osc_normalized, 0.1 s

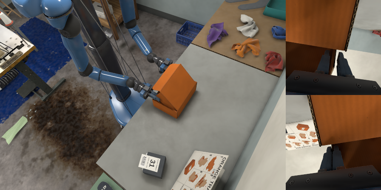R 498 -113 964, 99 3 -10, -3 100 -2, 6. L 494 129 964, 100 0 -10, 1 100 1, 23. Base. Camera 901 -555 2030, -41 32 -85, 79 59 -15

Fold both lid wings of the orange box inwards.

[0.000, 0.000, 0.000, 0.000, 0.000, 0.000, 1.00, -0.006, -0.002, 0.003, 0.000, 0.000, 0.000, 0.38, 0.000, 0.000, 0.000]
